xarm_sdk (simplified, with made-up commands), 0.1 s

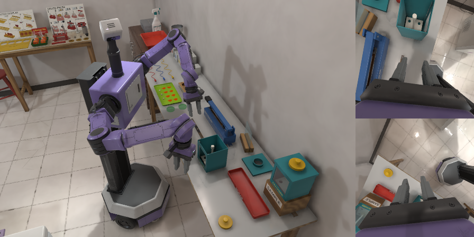R 529 -450 290, -2 -10 -99, -98 19 0, 32. L 483 -7 232, 21 -27 -94, -79 -61 0, 40. Base. Camera 735 -1126 1113, -24 74 -62, 96 27 -4
right.set_servo_cartesian([529.1, -449.6, 290.4, -179.9, -5.9, -101.1])
right.set_gripper_position(287)
left.set_servo_cartesian([483.3, -6.8, 231.8, 179.8, -19.9, -52.1])
left.set_gripper_position(364)
base.move(0.0, 0.0, 0.0)

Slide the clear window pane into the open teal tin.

right.set_servo_cartesian([530.3, -447.3, 291.2, -179.9, -6.0, -101.1])
left.set_servo_cartesian([483.8, -4.2, 231.7, 179.5, -20.0, -52.0])
base.move(0.0, 0.0, 4.1)
